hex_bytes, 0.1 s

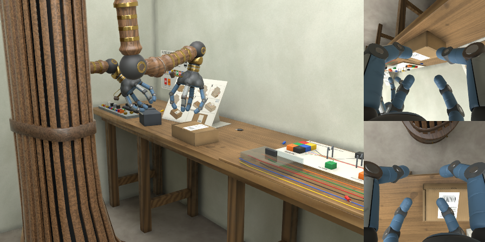R 13 392 1909, -20 97 -13, 22 17 96, 85, tips 0 -52 179, 52 0 179, 0 52 179, -52 0 179. L -189 414 2140, 69 71 -15, -34 50 80, 69, tips 0 45 178, 45 0 179, 0 -44 179, -44 0 179. Base. Camera 594, 0 23 97, 100 1 0

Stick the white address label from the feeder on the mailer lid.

7FC7EA7FF8008008009178008008008008008008008008008008008008008047FA800800800A50800800800800800800800800800800800800800800800
